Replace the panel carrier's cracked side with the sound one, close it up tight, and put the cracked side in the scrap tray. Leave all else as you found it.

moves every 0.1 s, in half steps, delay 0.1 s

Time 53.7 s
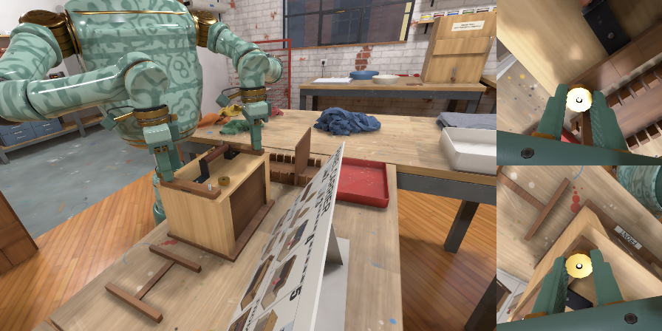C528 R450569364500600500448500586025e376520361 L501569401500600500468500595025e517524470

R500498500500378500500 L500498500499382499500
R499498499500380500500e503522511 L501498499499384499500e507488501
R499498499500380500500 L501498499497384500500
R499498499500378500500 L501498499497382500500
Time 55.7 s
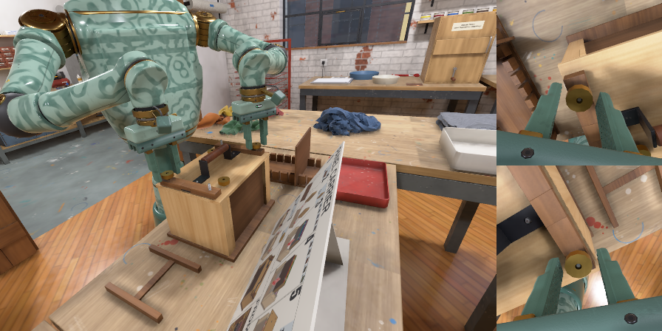C528 R449568363500600499425500434038e377528365 L501569401500600500409500458038e521516470

R500500503500620500500 L499500501501620499500
R499500501500622500500e498482490 L499500501501622499500e489522500
R499500501500622500500 L499500501500620500500
R499498501500622500500 L500500500500618500500
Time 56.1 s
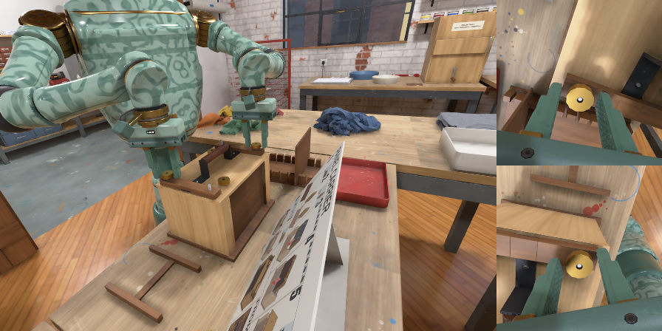C528 R449569364500600499401500516038e377524363 L501569401500600500410500544038e519520470

R500498500500622500500 L500498500501620499500
R500498500500622500500e499486493 L499500501501622499500e487520499
R499500501500620500500 L499500501501622499500
R499500501500620500500 L499500501500620500500
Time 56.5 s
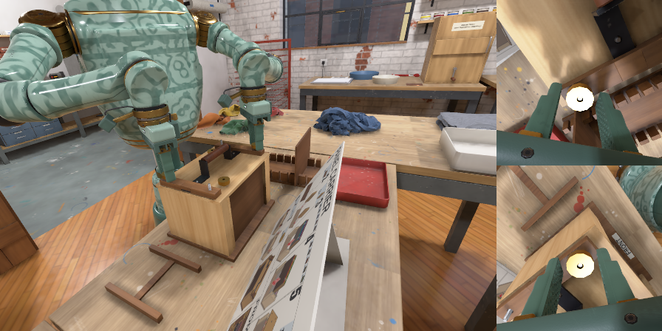C528 R450568364500600500450500587038e377520361 L501569401500600500476500597038e517524470

R500498500500622500500 L500498500500620500500e487518499
R500498500500620500500 L499500501500618500500
R499500501500620500500 L499500501501620499500
R499498501500622500500e499486493 L499500501501622499500e486520497
